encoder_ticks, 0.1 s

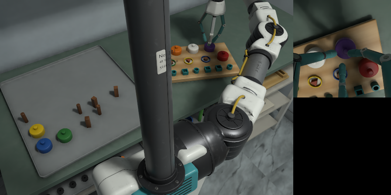R joints 103 64 -82 44 -97 100 -41, 604 -628 73, -3 2 -100, -94 -34 2, 25, tips 0 -19 200, 17 10 200, -16 10 200. Torso joints 219. Base. Camera -164 134 836, 59 -33 -74, -49 -87 0
3221,2777,1117,2545,946,3190,1584,25,0,-19,200,17,10,200,-16,10,200,219,0,0,2048

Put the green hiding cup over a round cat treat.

3225,2818,1109,2723,983,3206,1724,26,0,-19,200,17,10,200,-17,10,199,218,0,0,2048
